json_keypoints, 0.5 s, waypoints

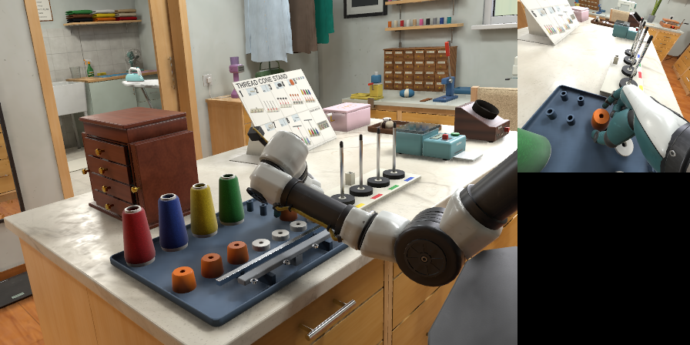R 593 -354 30, 46 -11 -88, -23 -97 0, 32, tips 15 14 124, 15 79 125, 6 43 75, -10 40 66, -21 39 60. Base. Camera 65 473 416, 56 -77 -29, -82 -57 -7
{"arm": {"points": [537.9, -340.9, 136.3, 598.9, -328.4, 30.4, 586.9, -379.3, 30.4], "thumb": [14.8, 13.9, 124.4], "index": [15.2, 79.0, 125.3], "middle": [6.3, 43.5, 74.5], "ring": [-9.8, 40.3, 66.2], "little": [-21.4, 39.0, 59.7]}, "base": [0.0, 0.0, 0.000]}

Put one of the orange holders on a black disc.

{"arm": {"points": [537.9, -341.0, 136.6, 597.9, -332.6, 30.7, 587.9, -375.3, 30.7], "thumb": [14.8, 20.5, 124.4], "index": [15.2, 72.9, 125.3], "middle": [6.3, 43.8, 75.0], "ring": [-9.8, 40.9, 65.8], "little": [-21.4, 39.0, 60.1]}, "base": [0.0, 0.1, 0.000]}
